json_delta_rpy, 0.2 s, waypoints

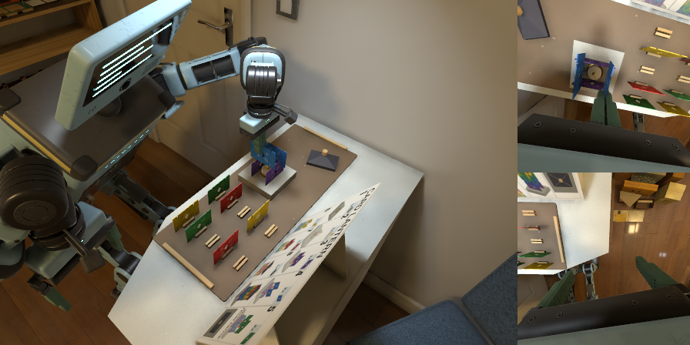R 422 -329 232, 0 0 -100, 0 -100 0, 110. L 502 177 148, 0 0 -100, -24 -97 0, 1. Base. Camera 782 -450 757, -28 64 -72, 90 43 3

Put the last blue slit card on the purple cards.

{"right": {"position": {"x": 0.1, "y": 0.2, "z": 0.2}}, "left": {"position": {"x": 0.5, "y": 0.1, "z": -3.5}, "rotation": {"roll": 0.0, "pitch": 0.0, "yaw": -0.1}, "grip": 0.00}}
